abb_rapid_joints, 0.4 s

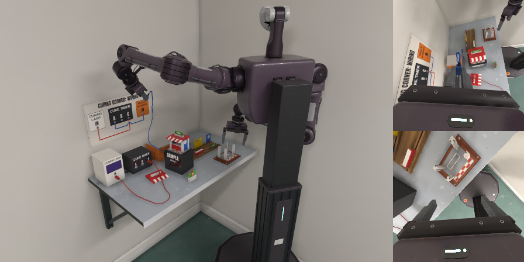R joints -8 1 -51 114 -7 -101 69, 268 84 151, 2 13 -99, -21 -97 -14, 110. L joints 64 132 -63 99 -70 55 8, 270 562 461, 52 -42 -74, -83 -46 -32, 12. Torso joints 864. Base. Camera -1025 612 828, 89 -21 -40, -24 -97 -1
T_ROB_R: MoveAbsJ [-7.8,1.3,-50.9,114.0,-6.8,-101.2,68.9], vmax, fine, tool0;
T_ROB_R: g_MoveTo 110.0;
T_ROB_L: MoveAbsJ [64.4,132.3,-62.9,98.7,-70.1,55.5,7.7], vmax, fine, tool0;
T_ROB_L: g_MoveTo 11.8;
Set_torso [863.8];
Set_base [0.0,0.0,0.0];

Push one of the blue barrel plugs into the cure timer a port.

T_ROB_L: MoveAbsJ [55.3,132.8,-72.7,93.1,-62.8,51.9,-15.1], vmax, fine, tool0;
T_ROB_L: g_MoveTo 0.0;
Set_base [0.1,0.1,0.0];
